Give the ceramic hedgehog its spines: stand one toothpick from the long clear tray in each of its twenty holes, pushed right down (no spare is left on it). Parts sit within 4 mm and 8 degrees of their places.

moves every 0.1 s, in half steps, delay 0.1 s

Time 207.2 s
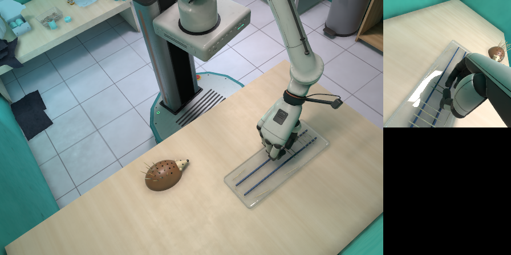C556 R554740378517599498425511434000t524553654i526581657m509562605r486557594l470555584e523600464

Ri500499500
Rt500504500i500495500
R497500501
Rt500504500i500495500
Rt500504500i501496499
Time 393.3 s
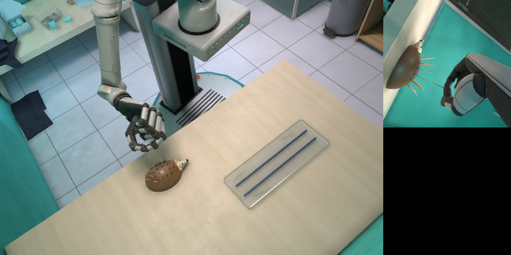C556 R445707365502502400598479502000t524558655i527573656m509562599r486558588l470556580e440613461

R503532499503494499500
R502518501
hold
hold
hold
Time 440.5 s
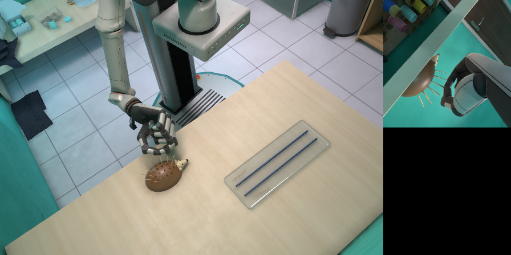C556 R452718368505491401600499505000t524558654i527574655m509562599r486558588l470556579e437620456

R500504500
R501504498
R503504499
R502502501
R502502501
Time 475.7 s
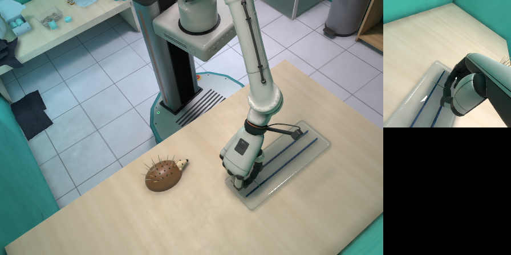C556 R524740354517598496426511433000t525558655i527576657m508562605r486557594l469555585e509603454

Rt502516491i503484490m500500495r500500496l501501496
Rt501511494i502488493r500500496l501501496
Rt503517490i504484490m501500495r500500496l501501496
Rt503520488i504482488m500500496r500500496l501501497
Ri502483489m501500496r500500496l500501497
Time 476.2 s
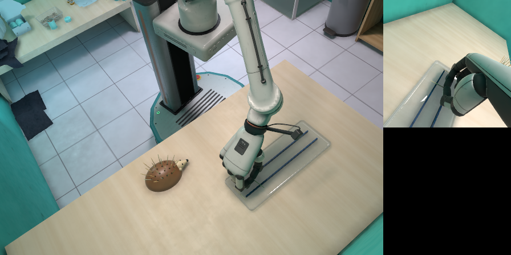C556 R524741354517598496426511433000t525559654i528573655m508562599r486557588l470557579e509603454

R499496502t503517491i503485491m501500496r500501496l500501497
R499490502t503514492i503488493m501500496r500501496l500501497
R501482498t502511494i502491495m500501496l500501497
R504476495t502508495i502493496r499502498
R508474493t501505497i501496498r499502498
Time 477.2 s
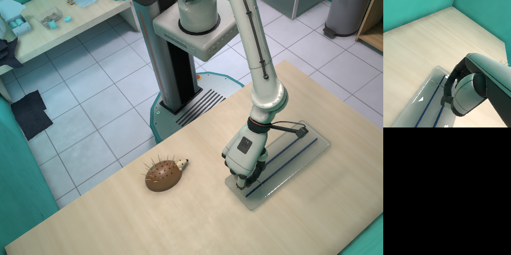C556 R526735352517598497426511433000t524559654i527573655m509562595r486559585l470558577e509602455

R499492502
R495466502503506499500
R490438502505512498500m500500501r500500501l501500501
R483426503512520497500
R476434509518526495500m500500501
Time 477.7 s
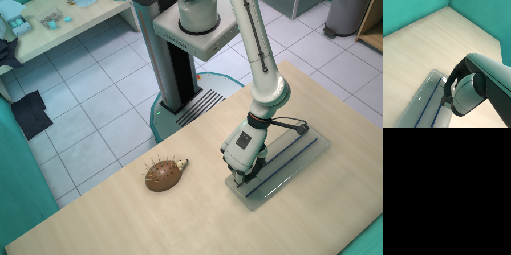C556 R524726352518598498422513439000t524559654i527573655m509562597r486559587l470557579e508599457

R476444509520530494500m500500502r500500501l500500501
R473454510523530493500
R475462511524530491500r500499501
R473466510522530490500m500500501
R474470508522530490500r500499501l501499501
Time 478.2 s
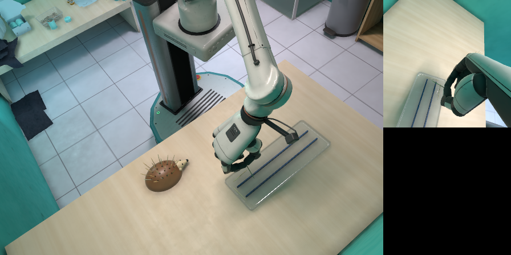C556 R518713355526596510410528467000t524559654i527573655m509562599r486558588l469557580e505599456

R472472509523530488500m500500501
R472476509523528488500
R471478511521528488500
R473480512521528488500
R473480512522528486500
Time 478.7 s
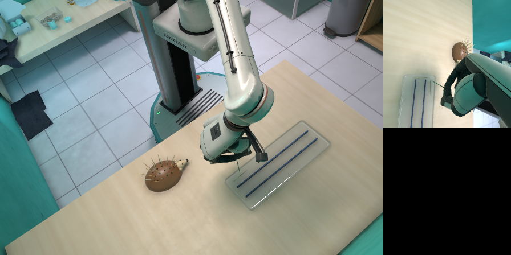C556 R512706357540590518409541499000t524559654i527573655m509562600r486557589l470556581e500604450

R471482511522528486500
R471486511520528485500
R473486512519528482500
R472486513519528482500
R470488513519528482500
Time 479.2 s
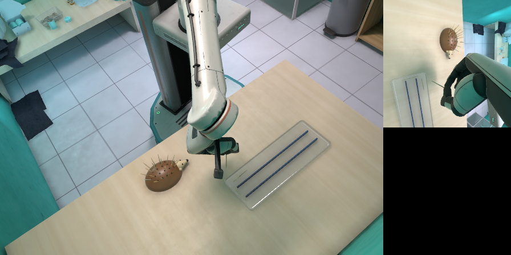C556 R506701360557580520419550531000t524559654i527573655m509562600r486557589l470556581e493611443

R470488513517530482500
R471490515517530482500
R473490516516528479500
R474492514514526478500
R472492513514528480500
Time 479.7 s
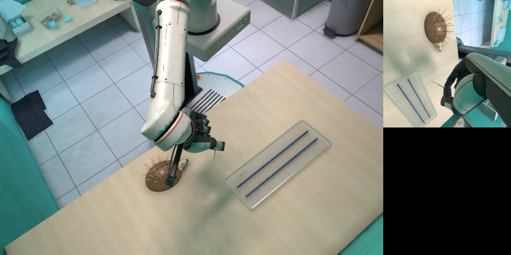C556 R499698362575565513441555559000t524559654i527573655m509562600r486557589l470556581e483616440

R473492516514528480500
R475494517512528479500
R473494516512528479500
R473494516510528478500
R475496517508528477500m500500499r500501499l500501499
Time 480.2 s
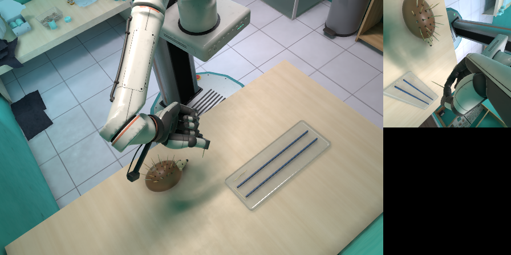C556 R493695365587549497471556578000t524559654i527573655m509562600r486557589l470556581e472616441

R476496518507528479500
R476498518507530479500
R477498516506530478500
R475500515506530478500
R477500516505530480500
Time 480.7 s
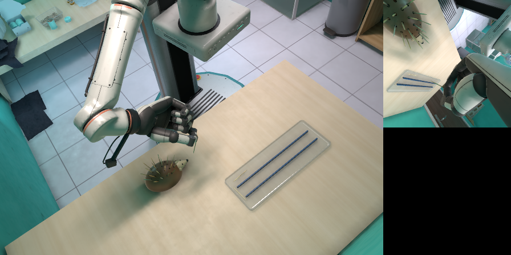C556 R486694367591531474506553585000t524558654i527573655m509562599r486558588l469557580e463612447

R479500517503530479500
R479500517503530479500
R477502516502530481500m500500501
R479502517500530480500r500500501l501500501
R482504516500530480500
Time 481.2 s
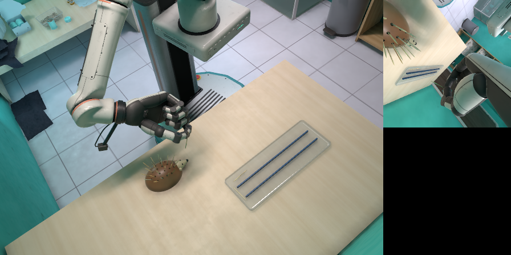C556 R480694369585515449540546579000t524558654i527573655m509562599r486558588l469557580e456608454

R481506513500532480500
R481506513499532482500
R482508516497532483500
R483508514497532483500
R483510512497532483500m499500501
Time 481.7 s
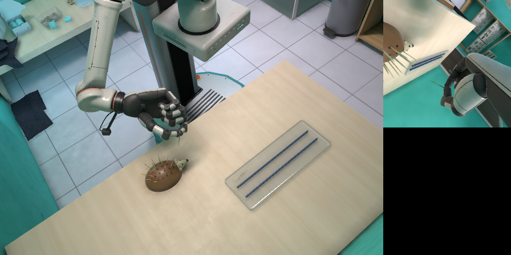C556 R474695371566500425569537562000t524558654i527573655m510562600r486558589l470557581e452604460

R483512512497534483500
R483514512496534485500
R484516510496534485500
R485516509497530488500
R491510505499518493500
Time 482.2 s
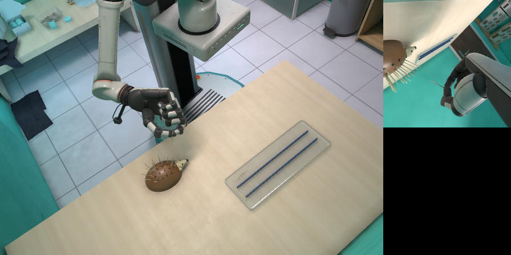C556 R467698373539489408590526535000t524558654i527573655m509562600r486558589l470557581e448604464

hold
R501500503
Rm500500499r500500499l500500499
hold
Rm500500498
R504498500r499500499
R506498501
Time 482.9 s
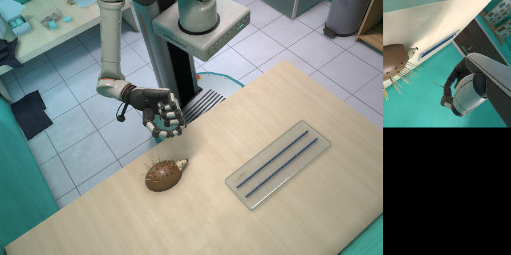C556 R466699373534488407592524530000t524558654i527573655m509562599r486558588l470557580e447604464

hold
R502498501
hold
hold
R494512504496516494500
R485526504494530489500
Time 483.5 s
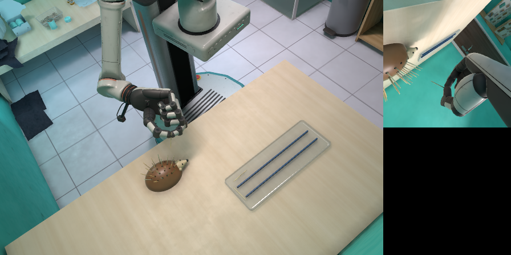C556 R466699373533487406593524529000t524558654i527573655m509562598r486558588l470557580e448604464

R481540502494534489500
R479548497493532490500
R485556493497524492500m500500501
R488550492498514495500
R494530495r500500501
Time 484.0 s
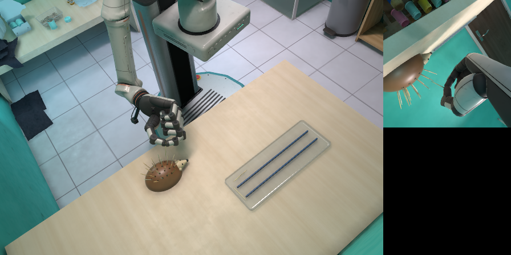C556 R460711371506481402599516503000t524558654i527573655m509562599r486558588l470557580e443612458

Rm500500501l501500501
R501498503502502501500
hold
hold
Rm500501499r500500499l500500499
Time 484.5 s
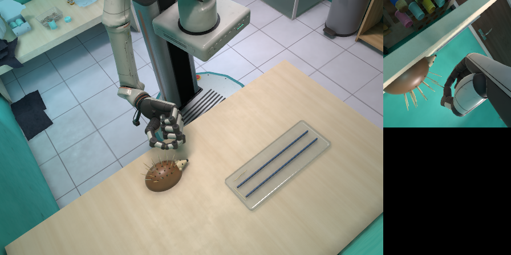C556 R459714371503481402599515501000t524558654i527573655m509561600r486558589l470557580e442616456

hold
R502502501
R502506501r500500499
R500508500
R500508500
R500508500502500501500
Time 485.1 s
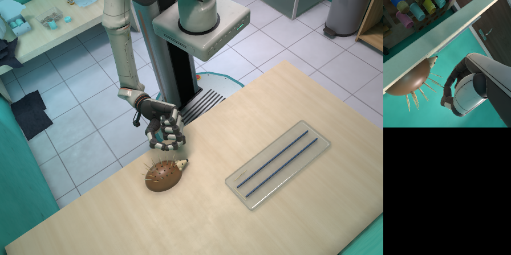C556 R459715371504481402599515501000t524558654i527573655m509562599r486558588l469557579e441617456

R500508500
R500508500
R500508500502500501500
R500508500
R500506500
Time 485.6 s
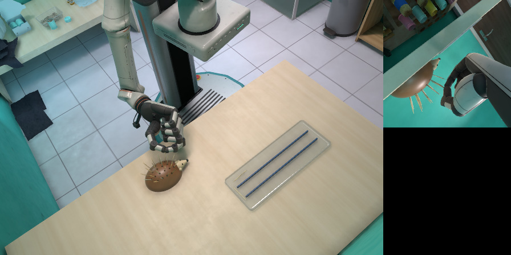C556 R458718370504482402599516501000t524558654i527573655m509562599r486558588l469557579e441619455

hold
R502498501
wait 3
Rr500500501
Rm500500501
R501496503
R500490504m499500500r500500499
R500490504m500500499
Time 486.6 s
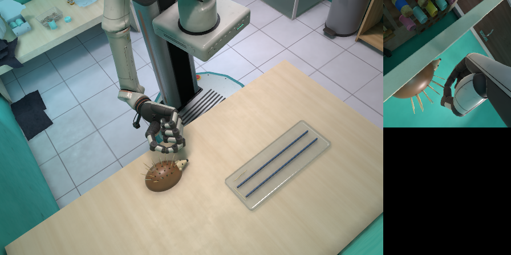C556 R458718370504482402599516501000t524558654i527573655m509562599r486558588l469557579e441619455

R503494503
hold
R502498501
hold
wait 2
R501500503503504499500
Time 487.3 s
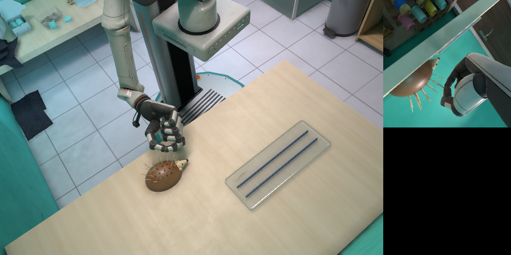C556 R458717371504482402599516501000t524558654i527573655m509562598r486558587l469557579e441618455

R501502503503506497500
R501502503506506496500
R500504500506506496500
R502502501503504497500
R502504501
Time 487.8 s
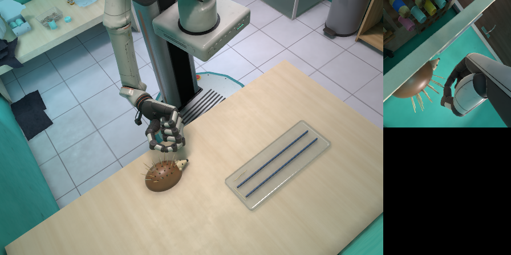C556 R458718371499486401599513497000t524558654i527573655m509562598r486558587l469557579e442617455

hold
R500504500
R500504500
R500504500
R500504500
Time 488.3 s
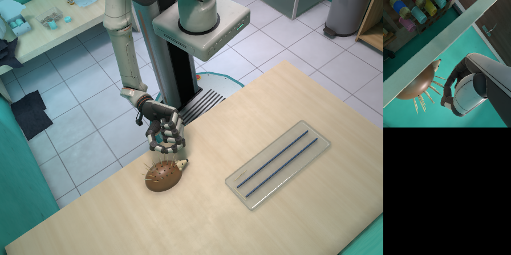C556 R458719370498487401599513497000t524558654i527573655m509562598r486558587l469557579e441618455

R501506498
R501506498
R500506500
R500504500t501503499
R502498501
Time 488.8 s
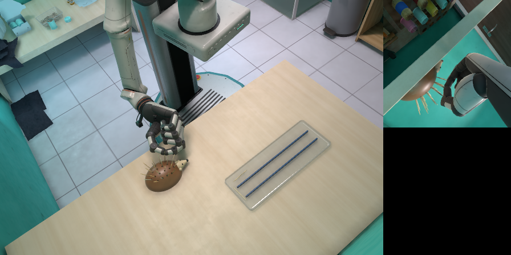C556 R457721370498487401599513497000t524558654i527573655m509562598r486558587l469557579e441619454

hold
Ri500498499
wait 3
Rt500502499
Rt500501500i500499500
Rt500499500i500501500
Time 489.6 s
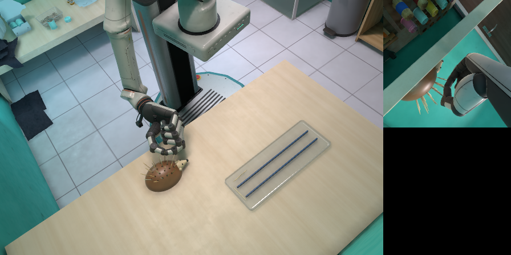C556 R457721370498487401599513497000t524558654i527573656m509562598r486558587l469557579e441619454

Rt500498500i500502500
Rt500497500i500503500
Rt500497500i499503500
Rt500497500i499504500
Ri499504500m500500503r500500503l500500502
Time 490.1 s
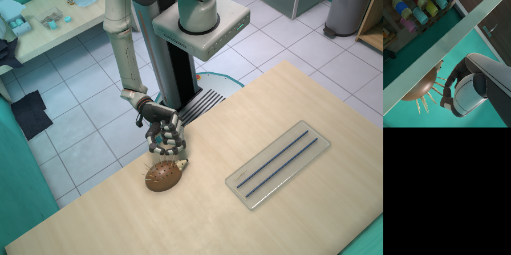C556 R457721370498487401599513497000t524556654i527576656m509562598r486558587l469557579e441619454

R501498503t500498500i499503501l501499503
Rm500500503l501499504
Ri500501501m499500503r500500503l500500502
Rm499500503r500500503l500500502
Rm500500503
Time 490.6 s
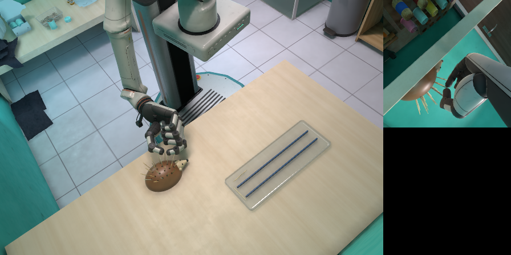C556 R457721370498487401599513497000t524553654i526580657m509562602r486558591l470556583e441619454

R503494503m500500503r500499502
R505488504
R506478507
R507468510
R507454519502502501500
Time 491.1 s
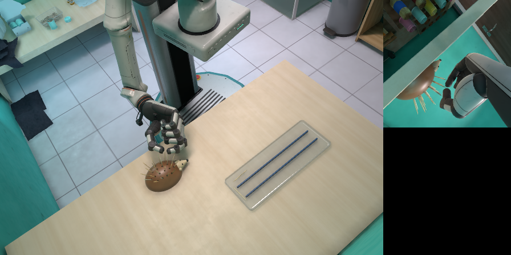C556 R458719371498487401599513496000t524553654i526581657m509561605r486557594l470556584e442617455

R507438528504502502500t500497501i499503500
R506430540510504502500t500491501i498508500
R503424550512504503500t500486502i498513500
R504428554514504504500t499483502i498516500
R502434554515506505500t495483507i497517507
